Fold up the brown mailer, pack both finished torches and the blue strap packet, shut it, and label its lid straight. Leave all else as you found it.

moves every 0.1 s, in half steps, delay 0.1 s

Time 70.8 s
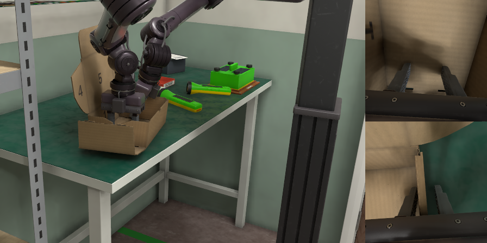C519 R462608575466592519520488597029e520513626 L459610529500600500598500479054e470509463

R510530521509498517500
hold
hold
hold
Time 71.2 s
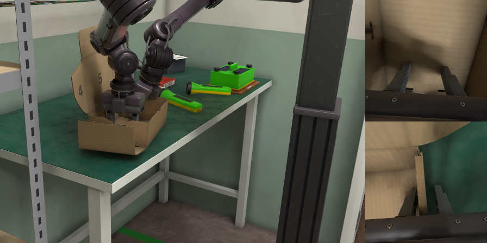C519 R461608575462591519521489597028e521513627 L459610529500600500598500479054e470509463

L502524500
hold
L500500502
hold
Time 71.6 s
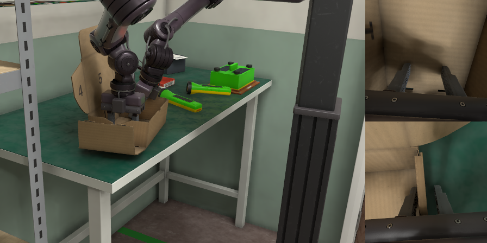C519 R461608575462591519521489597028e521513627 L459610529500600500598500479054e470509463

hold
hold
L502498502
R512530519
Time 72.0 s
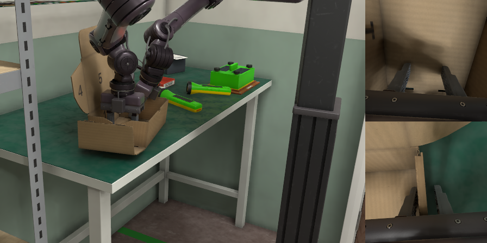C519 R461608575462591519521489597028e521513627 L459610529500600500598500479055e470509463

hold
hold
R512528517 L502500502500500500523
R509522513505498509500
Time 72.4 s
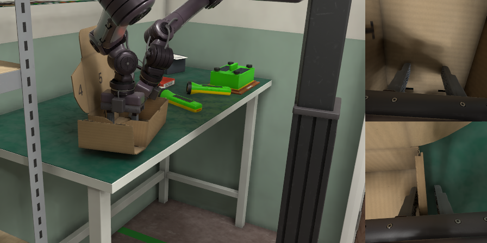C519 R461608575462591519521489597029e521513628 L459610529500600500598500479055e470509463

R505514507503498506500 L504498500
R505512507504498504510 L504488498
L504474498
R503514508503498506500 L502444496
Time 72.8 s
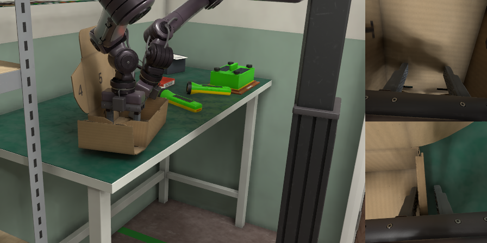C519 R461607575463591518521489597028e521513627 L459608529500600500598500479070e470509462

L501418492
R505514507503498506490 L497414472
L492428453e490446455
R506516505 L493462445e498452456
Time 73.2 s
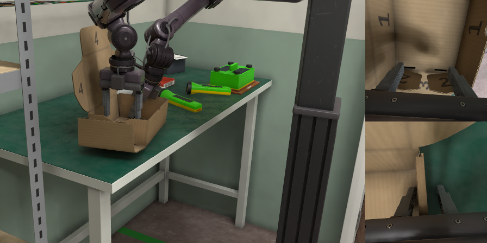C519 R461607575462590519521489597038e521513628 L459591524500600500598500479078e469503456

L492494451498498500500e509476463
L497514472
L501520492
L501520506
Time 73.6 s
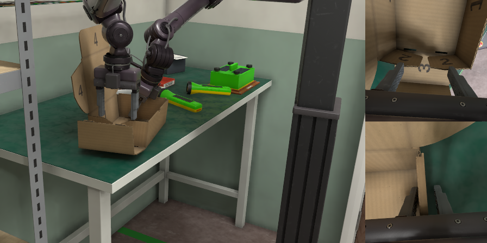C519 R461607575462590519520489597028e521513628 L457590515500600500598500480078e469496448

R505514507 L503516512
R504510504504500496500 L503518512
R504506502505500490500 L503520510500500500500
L503520506
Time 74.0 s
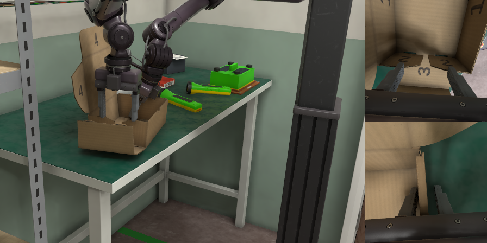C519 R461607575465592520520487597029e521514626 L457591518499600500598501480076e469497449

R500504504502500500500
hold
L502520498
hold
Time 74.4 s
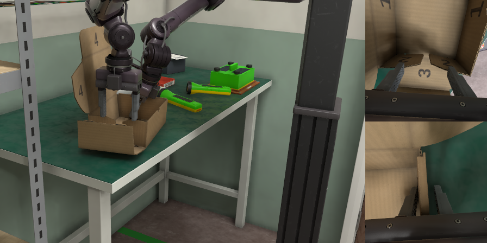C519 R461608575466592520520486597028e521514625 L457591519499600500598501480076e469498450

L502520496498500498490
hold
L502522496
L502524496
hold
L502520496
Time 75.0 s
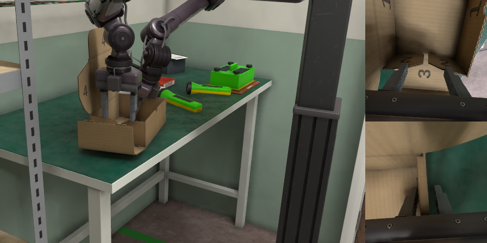C519 R461608575466592520520486597028e521514625 L457592519499600500598501480064e469498450

L502522496
R499504506504500504500
R499508506503500506500
R501514508503500508500
R503520508503498510500
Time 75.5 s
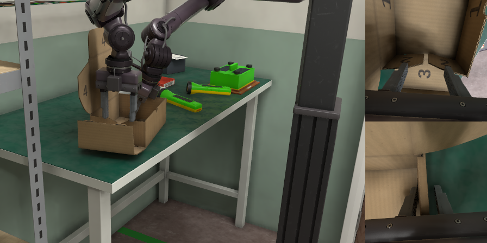C519 R461607575465591520520486597028e521514625 L457592519499600500598501480064e469498450

R505526511505498512500
R507530511505498512500
hold
hold
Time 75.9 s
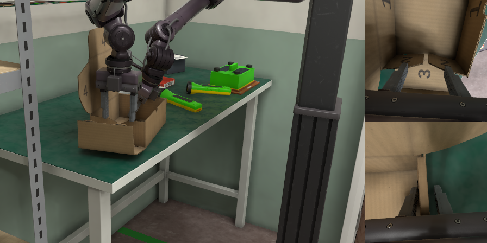C519 R460608575460589520520487597028e521513627 L457592519499600500598501480064e469498450

R511530511
hold
L500522496
hold
R509526507501500506480 L500506498498496500540
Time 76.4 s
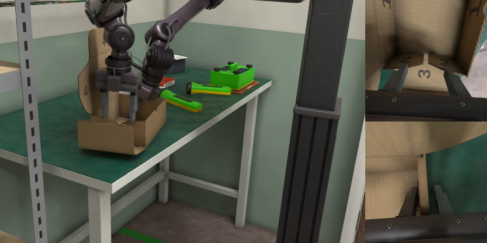C519 R460608575460590520520487597028e521513627 L457592519499600501598501480064e469498450

R508518497490500499500 L500468504498492500540
R505510490480500496500 L501436510500484498540e484468503
R501502490482500500500 L501432514500470496540e475452506
R499496494488502501500 L501452512503460494540e479456506
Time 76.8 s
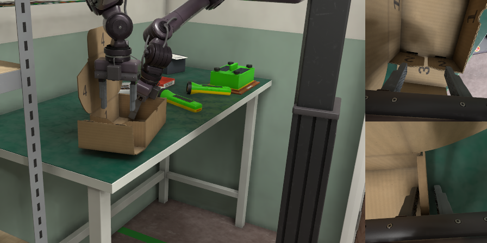C519 R461608573465593511520496598025e522514629 L457583520500600501599500489071e467495450

L499474508505454492532e488466501
L497488506505450490500e496484498
L497492506505448490500e502498496
R506500505500500500500 L499494506505448492500e505502492
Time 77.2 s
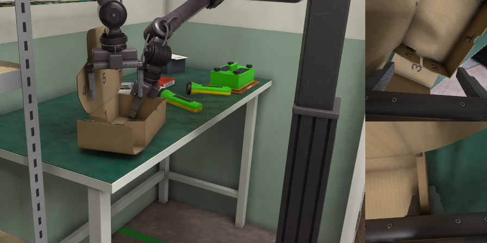C519 R461608573465593508521499598009e523513630 L456578522506600505596493526110e465488450

R512500519500504500500 L499496508505450492500
R519500536500508500500 L497496508505450490500
R525500553500510500500 L497496510507450491500
R528500563500510500500e527486539 L497496508507450493500
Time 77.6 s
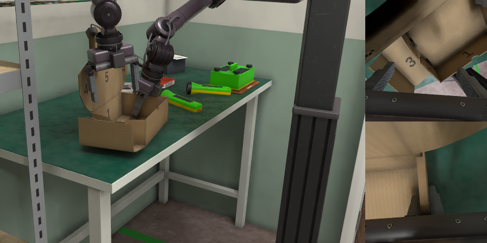C519 R463608578465593509525500597010e525513633 L455577523510599512578485561110e466488447

R530500567500512500500e529482539 L497496508505448492500
R529500561500512500500e529486533 L497496508505448492500
R524502546500508500500e522490524 L495496508505450492500
R515500530502506500500 L497512506509458491500
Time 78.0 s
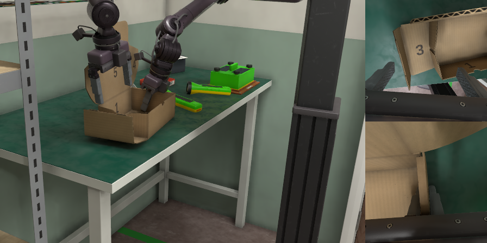C519 R469608592466593512533500594009e532509642 L454576525509598519547479585110e469489444

R507500515 L500548504519478490500
L502580502527494488500
R502500500500500500500 L504590502529500491500
L505582507525502492500
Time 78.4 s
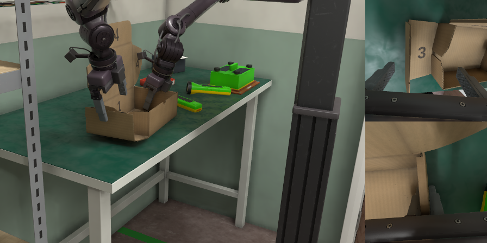C519 R471608595466593513535500594009e535508644 L453591526515591538531459586110e474494440

L505566509518502496500
L507542517512500497500
L515520535
L518502542504500500500
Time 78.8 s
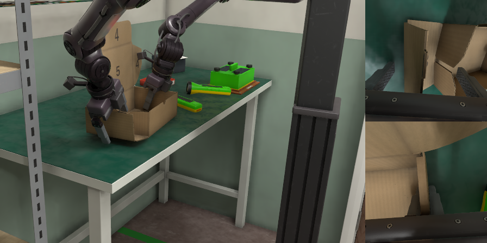C519 R471608595466593513535500594009e535508644 L455601530518587547530450581110e475500444

L513482529506500499500
L509466517511500495500
L509458517516500495500
L509458517519500494500
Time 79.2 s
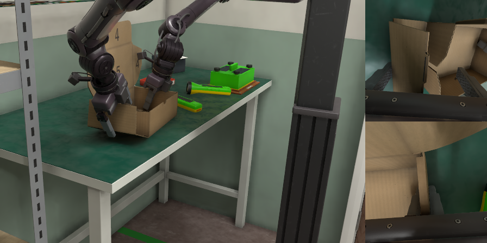C519 R471608595466593513535499594009e535508644 L457596535520583552529445578110e475500443

L510460519521500492500
L510464521521500492500
L508472521521500494500
L508480519521500494500
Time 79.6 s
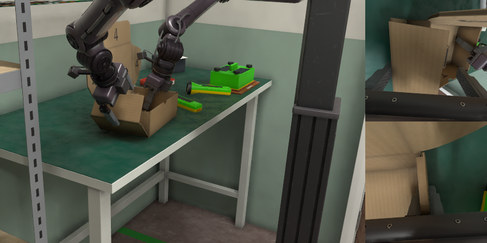C519 R471608595466593513535500594009e535508644 L458588539524573564525432569110e477499440

L511486517521500492500
L509492515517500493500
L505498509
L504498504
